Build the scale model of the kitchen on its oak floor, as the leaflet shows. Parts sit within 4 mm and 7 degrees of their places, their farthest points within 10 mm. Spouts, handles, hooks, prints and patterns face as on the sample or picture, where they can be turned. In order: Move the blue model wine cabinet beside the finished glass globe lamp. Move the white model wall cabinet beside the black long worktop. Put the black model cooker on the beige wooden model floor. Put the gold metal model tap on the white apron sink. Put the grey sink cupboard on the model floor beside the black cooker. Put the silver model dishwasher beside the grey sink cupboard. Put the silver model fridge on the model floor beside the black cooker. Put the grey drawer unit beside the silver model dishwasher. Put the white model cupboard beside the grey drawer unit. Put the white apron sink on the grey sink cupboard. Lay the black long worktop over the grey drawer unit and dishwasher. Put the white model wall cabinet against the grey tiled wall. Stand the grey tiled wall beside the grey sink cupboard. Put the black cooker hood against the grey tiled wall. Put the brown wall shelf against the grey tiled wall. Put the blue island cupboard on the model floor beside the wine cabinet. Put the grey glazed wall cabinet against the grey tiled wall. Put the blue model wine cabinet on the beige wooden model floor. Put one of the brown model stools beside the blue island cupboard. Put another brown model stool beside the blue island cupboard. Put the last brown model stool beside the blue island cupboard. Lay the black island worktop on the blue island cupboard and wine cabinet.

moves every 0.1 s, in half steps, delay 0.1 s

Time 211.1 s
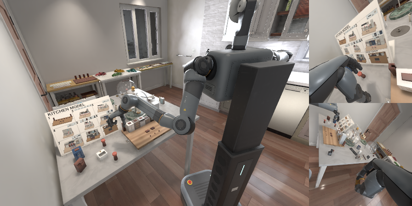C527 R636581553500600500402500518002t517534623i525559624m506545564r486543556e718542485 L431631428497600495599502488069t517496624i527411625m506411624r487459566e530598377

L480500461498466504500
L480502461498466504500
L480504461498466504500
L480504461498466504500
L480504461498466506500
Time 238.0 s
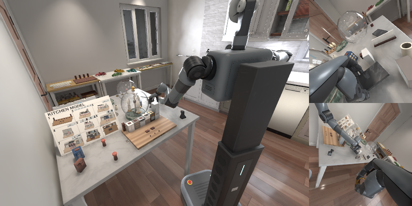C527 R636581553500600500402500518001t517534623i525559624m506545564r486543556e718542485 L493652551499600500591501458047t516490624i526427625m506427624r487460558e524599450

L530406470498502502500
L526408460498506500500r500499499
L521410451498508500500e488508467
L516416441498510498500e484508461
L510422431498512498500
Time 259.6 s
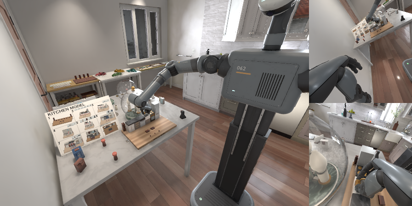C527 R473640479480594528591507541000t517534623i525558623m506545564r486543556e529552486 L605582260500600500591500458073t517498623i528409624m506409624r487460567e688570297

hold
hold
hold
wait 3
R500500500
R502488500498500500500
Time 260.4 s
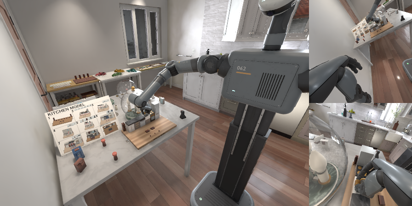C527 R473640479480594528591507541001t517534623i525558623m506545564r486543556e529552486 L605582260500600500591500458073t517498623i528409624m506409624r487460567e688570297

R498486504492502499500
R496488506484506495500t503511496i499491497m500500499
R498492506479508491500t503507498i499495499
R498494506479506491500
R498498504488504495500
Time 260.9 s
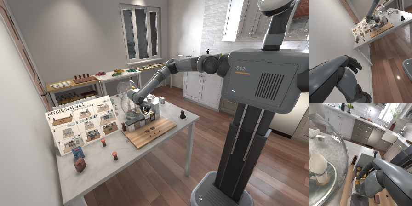C527 R473638480485597517593508536001t517535623i525559624m506545563r486543556e530549487 L605582260500600500591500458073t517498623i528409624m506409624r487460567e688570297

hold
hold
hold
hold
hold
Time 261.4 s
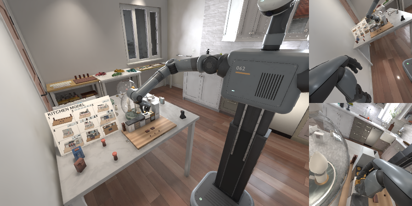C527 R472638480487598514593507535001t517535623i525560625m506545563r486543556e530549487 L605582260500600500591500458073t517498623i528409624m506409624r487460567e688570297

hold
hold
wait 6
R500502500
R500504498
R500504498
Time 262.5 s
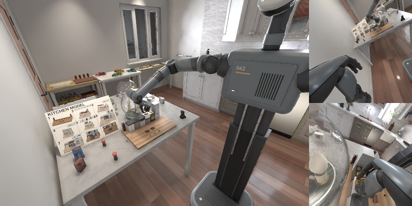C527 R472638480487598514593507535001t517535623i525560625m506545563r486543556e530549487 L605582260500600500591500458073t517498623i528409624m506409624r487460567e688570297

R502504500
R502504500
R502506500
R502508500i499492497m500500501
R502510500t502509498i499491497
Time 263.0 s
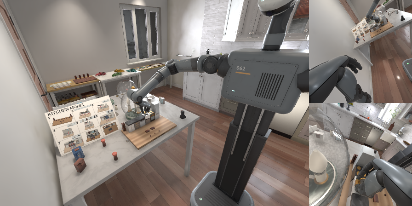C527 R473639480487598514593508535001t517534623i525559624m506545563r486543556e530550487 L605582260500600500591500458073t517498623i528409624m506409624r487460567e688570297

R500512500t502511497i499490496
R500514500t503513496i499488496
Rt503515495i499487495
R502512498t503517494i499486494
hold
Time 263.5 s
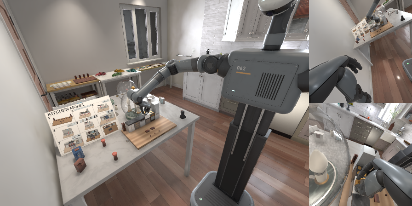C527 R472639480487598515593508535001t517534624i524558624m506545564r486543556e530551487 L605582260500600500591500458073t517498623i528409624m506409624r487460567e688570297

hold
R502518498t504526489i498478489r500500501
R502524498t506533484i498471484
R504524498t504533484
Rr500500499
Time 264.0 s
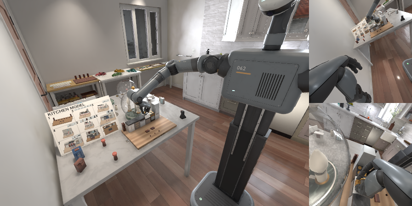C527 R472639481486598515593508535000t517535623i524557623m506545564r486543557e530551486 L606582260500600500591500458073t517498623i528409624m506409624r487460567e688570297

Ri498472485
hold
hold
R506514498
R504504498
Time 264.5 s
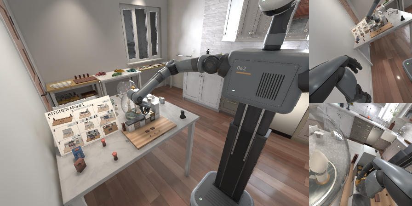C527 R472639481486598515593509535000t515536623i524557623m506545564r486543556e530551487 L606582260500600500591500458073t517498623i528409624m506409624r487460567e688570297

R502502498
hold
hold
hold
R504502500504500504500t511528488i498475487m500500499
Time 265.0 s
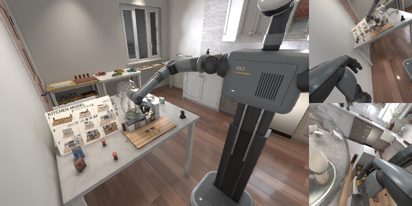C527 R472639480487598514593508535000t511537622i524557623m506545564r486543556e530550487 L605582260500600500591500458073t517498623i528409624m506409624r487460567e688570297

R504500500509500509500t511524490i498479489
Rt511521492i499481491
R500500502504500502500t510517494i499485493
Rt508510498i499492497
R500500500500500500500t507506499i500495498
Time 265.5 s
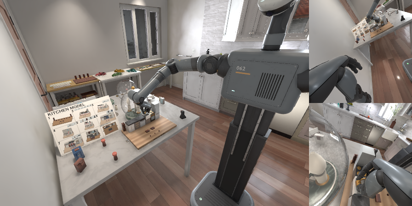C527 R473639480483597519593510535000t513536622i524558624m506545563r486543556e530549488 L605582260500600500591500458073t517498623i528409624m506409624r487460567e688570297

Rt505507498
Rt503507498
hold
R500502500t502506498m500500501
R498506498i499494498
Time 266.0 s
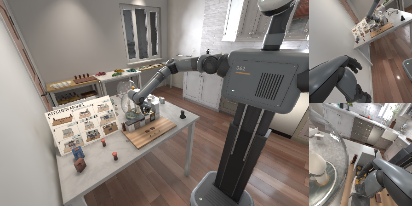C527 R473639480483597519593510535001t517535623i525559624m506545563r486543556e530549488 L605582260500600500591500458073t517498623i528409624m506409624r487460567e688570297

R498508498
R500506500
R500506500t502507498r500500501
Rt502509498i499492498
Rt502511497i499491497
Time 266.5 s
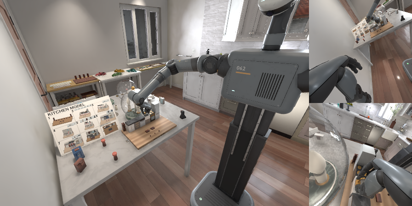C527 R473640480483597519593510535001t516534623i525559624m506545564r486543556e530550487 L605582260500600500591500458073t517498623i528409624m506409624r487460567e688570297

Rt502512496i499490496
Rt503515495i499488495r500500499
R496504498500510500500i499487495
R496504496500518500500
R496504496498512500500
R498504496498504500500
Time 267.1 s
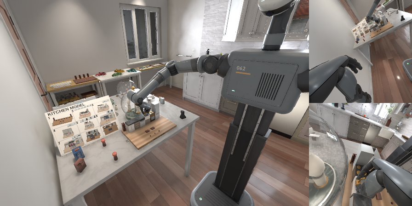C527 R472640480484597521596510528000t515535623i525558624m506545564r486543556e530552486 L605582260500600500591500458073t517498623i528409624m506409624r487460567e688570297

hold
hold
Rt503510497i499490497
Rt501504499i500497499
Rt500499500i500501500
Rt500499500i500501500
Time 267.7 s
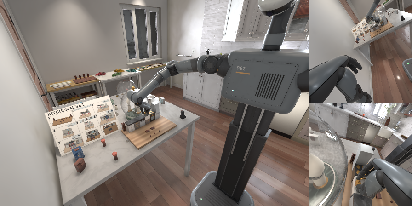C527 R472640480484597521596510527000t514535623i525559624m506545564r486543556e530552486 L605582260500600500591500458073t517498623i528409624m506409624r487460567e688570297

Rt500498500i500502500
Rt500498500i500503500
Rt501493500i501507500m500500502r500499502
Rt502491500i501512501m500499505r500499505
R500504498i501513502m500500506r500498507
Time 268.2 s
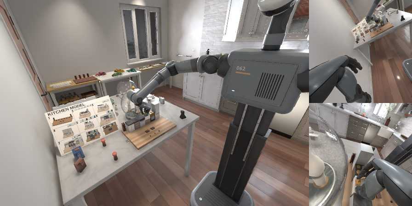C527 R472640480484597520596510527007t515530623i525562623m506545565r487542557e530552486 L605582260500600500591500458073t517498623i528409624m506409624r487460567e688570297

Rt501495501i501513502m500501505r500498506
Ri501512502m500500506r500499505
R506502502i501511502
R508500501t501500500m500499503r500500502
hold
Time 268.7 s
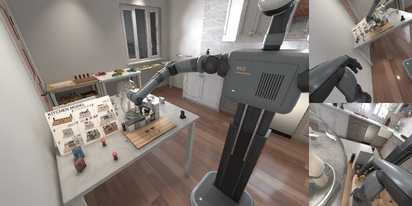C527 R472639480484597520596510527019t516523624i526573625m506544574r487540566e529551486 L605582260500600500591500458073t517498623i528409624m506409624r487460567e688570297

Rm500500501r500500501
hold
R502500500i500503500
R506486498i500502500
R508468496i500501500
R509454485502498500500i500496500
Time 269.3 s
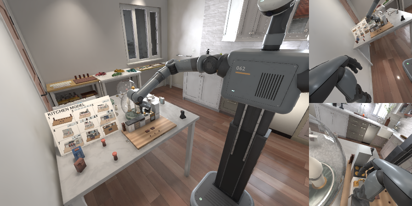C527 R473638479484597520596510527021t517523624i526577625m506544575r487540567e530550487 L605582260500600500591500458073t517498623i528409624m506409624r487460567e688570297

R510448475506496498500i499494500
R510456465508492496500i500494500
R508468461512488495500
R506480468512490495500
R502486476508494496500
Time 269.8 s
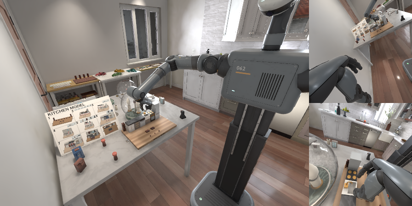C527 R476626472485595526594505535017t517523624i526570625m506544575r487540567e529543488 L605582260500600500591500458073t517498623i528409624m506409624r487460567e688570297

R501494488
hold
hold
R505492484498506502500
R508484465494514504500
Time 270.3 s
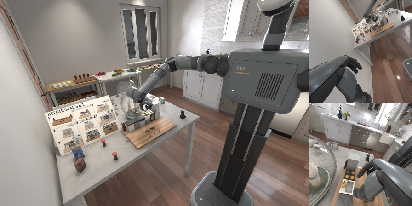C527 R476625469486595528593503536017t517523624i526570625m506544575r487540567e528545486 L605582260500600500591500458073t517498623i528409624m506409624r487460567e688570297

R509476451492520504500
R510470443492526504500e496488496
R512466435490528505500e489478491
R512464431490530505500e489476491 Le498504498
R512464431490532503500e492484493
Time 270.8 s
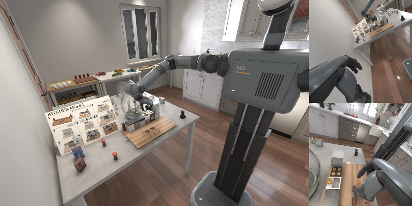C527 R479617454487596524599510514017t517523624i526570625m506544575r487540567e527541485 L605582260500600500591500458073t517498623i528409624m506409624r487460567e688570297

R512464429488532503500
R512462429488532505500
R514466431490532503500
R512464429490532503500
R512464429490532503500
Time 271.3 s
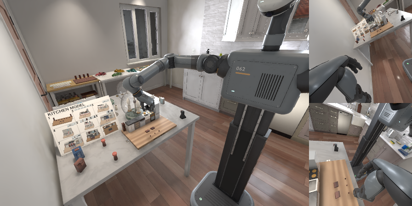C527 R483607434491598519598513482017t517523624i526570625m506544575r487540567e525539483 L605582260500600500591500458073t517498623i528409624m506409624r487460567e688571297

R512464429490532503500
R512466429490534501500
R510466431490532501500
R510466431490532503500
R512466431490532503500
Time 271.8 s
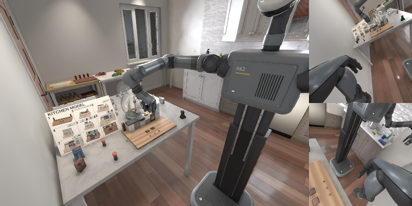C527 R486597414493599513587512453017t517523624i526570625m506544575r487540567e524539482 L605582260500600500591500458073t517498623i528409624m506409624r487460567e688571297

R512466431490532501500
R512466431492532499500
R512466429492534499500
R512470429492534501500
R512470429492532501500
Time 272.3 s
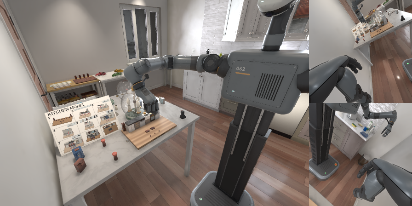C527 R490588395497600508568508427017t517523624i526570625m506544575r487540567e522540479 L605582260500600500591500458073t517498623i528409624m506409624r487460567e688571297

R512470429492532499500
R512472429492532499500
R512480433492530499500
R512486441492528499500
R509498455494522498500
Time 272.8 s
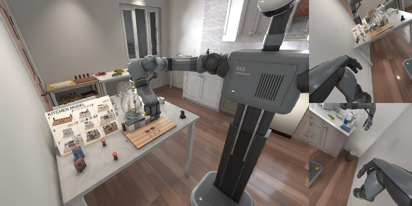C527 R493581377499600503546503411017t517523624i526570625m506544575r487540567e519543474 L605582260500600500591500458073t517498623i528409624m506409624r487460567e688571297

R506508472496514500500
R501508486498506500500
hold
hold
hold
hold
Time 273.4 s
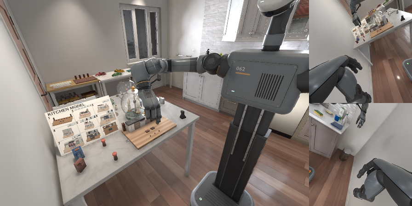C527 R494582370500600500535500406017t517523624i526570625m506544575r487540567e517544472 L605582260500600500591500458073t517498623i528409624m506409624r487460567e688571297

hold
B501500503
B503500509
R500500500 B504500518
B506500525
R502500496 B508500531
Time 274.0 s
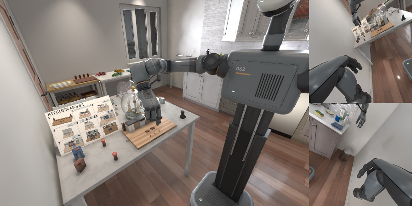C527 R494582366500600500537500407017t517523624i526570625m506544575r487540567e515544469 L608582259500600500592500460073t517498623i528409624m506409624r487460567e690571297

B510500537
L502500498 B512500543
B513501548
R500500498 B514501553
L502502500 B516501558
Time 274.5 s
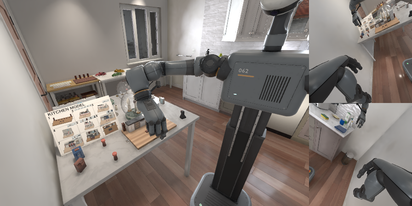C527 R498582342500600500551500414017t517523624i526570625m506544575r487540567e503544447 L626582253500600500597500474073t517498623i528409624m506409624r487460567e701571303

B517501563
R502500498 B518501567
B519501571
L502500500 B521502575
B521502579
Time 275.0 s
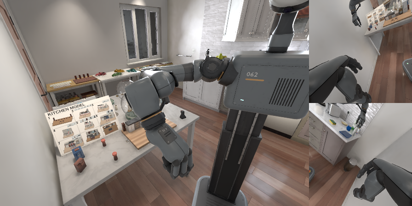C527 R511582305500600500570500429017t517523624i526570625m506544575r487540567e490545408 L657582249500600500600500498073t517498623i528409624m506409624r487460567e718571316

B522502580
B522502581
B523502582
B523502583
B523502583
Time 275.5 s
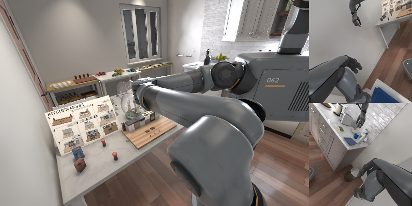C527 R540582263500600500589500453017t517523624i526570625m506544575r487540567e489545355 L696582255500600500596500529073t517498623i528409624m506409624r487460567e733571338

B522502582
B522502581
R502498502 B522502580
B522502579
B521502576
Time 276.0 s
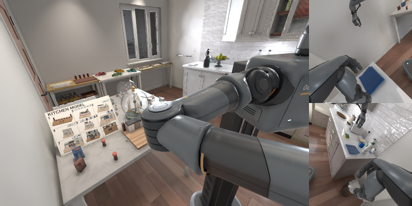C527 R581582232500600500599500484017t517523624i526570625m506544575r487540567e504545304 L732582274500600500582500557073t517498623i528409624m506409624r487460567e741571364

B520502572
B519502569
B518502565
B516502560
R498500502 B515502555
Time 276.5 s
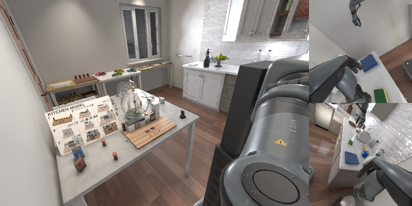C527 R624582217500600500599500511017t517523624i526570625m506544575r487540567e530545264 L757582298500600500563500578073t517498623i528409624m506409624r487460567e741571388

L498498500 B514502551
B513501546
R498498500 B511501539
B509501534
R496500500 B507501529
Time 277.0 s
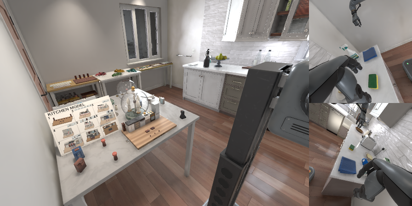C527 R654582213499600500595501530017t517523624i526570625m506544575r487540567e553545242 L770582318499600500547500588073t517498623i528409624m506409624r487460567e738571403

B505501522
L498498500 B504501515
L498498498 B502501509
R498500498
L498500498 B498501505
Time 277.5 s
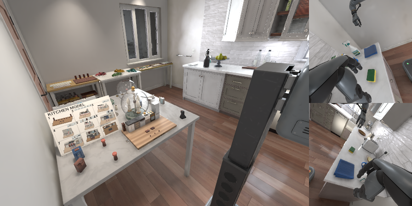C527 R666582214500600500593501537017t517523624i526570625m506544575r487540567e563544235 L774582326500600500541500591073t517498623i528409624m506409624r487460567e736571409

B496501510
B495501517
B493501523
R502498504 L502500504 B491501527
L500500504 B489501531
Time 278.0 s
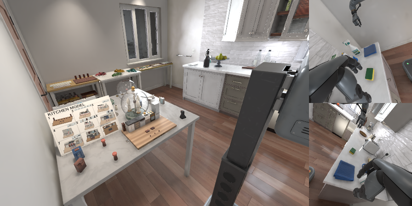C527 R669582216500600500592500540017t517523624i526570625m506544575r487540567e565544235 L773582333500600500537500593073t517498623i528409624m506409624r487460567e732571414

B488501537
B486500542
B484500548
L500500502 B483500553
R502498502 L500500504 B482500558
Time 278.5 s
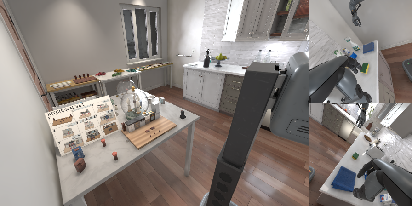C527 R680582228500600500586500551017t517523624i526570625m506544575r487540567e575544233 L769582356500600500526500597073t517498623i528409624m506409624r487460567e718571432

R502500502 B480499562
B478499567
B477499572
B475498575
B474498579
